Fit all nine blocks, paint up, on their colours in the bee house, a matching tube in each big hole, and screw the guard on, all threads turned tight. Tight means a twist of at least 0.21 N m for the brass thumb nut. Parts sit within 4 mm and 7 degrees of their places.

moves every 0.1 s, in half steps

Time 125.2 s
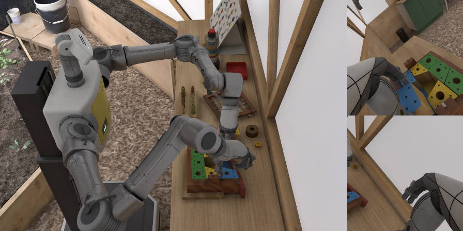C543 R526733428500600500595500531065t512510634i525592635m507592635r489543571e432721382 L529780501499600500514500599054t512487634i526418635m507416636r489453560e496736603

Lt498477496
Lt498477496
Lt498477496
Lt498477496
L497498505t498477496
Lt498477496
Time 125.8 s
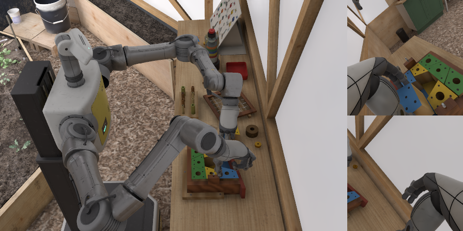C543 R526733428500600500595500531065t512510634i525592635m507592635r489543571e432721382 L529780501499600500514500599054t512487634i526418635m507416636r489453560e496736603

Lt498477496
Lt498477496
Lt498477496
L496498501499500498500t498477496
L496502501497500497500t498477496
L497510503t498477496
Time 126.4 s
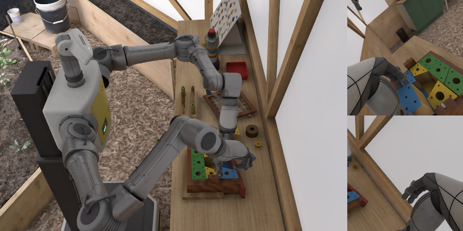C543 R526733428500600500595500531065t512510634i525592635m507592635r489543571e432721382 L528780501500600500514500599054t512487634i526418635m507416636r489453560e495736604

L499516502t497477496
L496514499t497477496
L495506495t497477496
L495502495t497477496
